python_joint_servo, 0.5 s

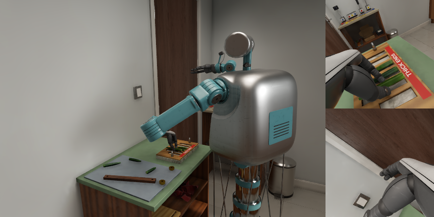R joints 50 0 -17 135 21 -95 111, 464 -28 507, 37 93 -3, 90 -37 -23, 96, tips 15 -12 123, 21 106 124, 4 106 125. L joints 32 57 -49 100 97 -59 -36, 364 219 55, -29 -17 -94, -46 89 -2, 5, tips 16 -32 125, 16 -59 126, 7 -44 68. Torso joints 417. Base. Camera -719 957 615, 83 -51 -23, -53 -85 -4
right.servo_j([0.872, 0.006, -0.299, 2.353, 0.373, -1.662, 1.945])
right.gripper.move(0.096)
right.move_thumb(0.015, -0.012, 0.123)
right.move_index(0.021, 0.106, 0.124)
right.move_middle(0.004, 0.106, 0.125)
left.servo_j([0.560, 0.999, -0.854, 1.748, 1.698, -1.028, -0.623])
left.gripper.move(0.005)
left.move_thumb(0.016, -0.032, 0.125)
left.move_index(0.016, -0.059, 0.126)
left.move_middle(0.007, -0.044, 0.068)
torso.move(0.417)
base.move(0.000, 0.000, 0.000)

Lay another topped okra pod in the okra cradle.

left.servo_j([0.552, 0.987, -0.858, 1.729, 1.692, -1.020, -0.639])
left.gripper.move(0.000)
left.move_thumb(0.016, -0.037, 0.124)
left.move_index(0.016, -0.055, 0.125)
left.move_middle(0.006, -0.044, 0.068)
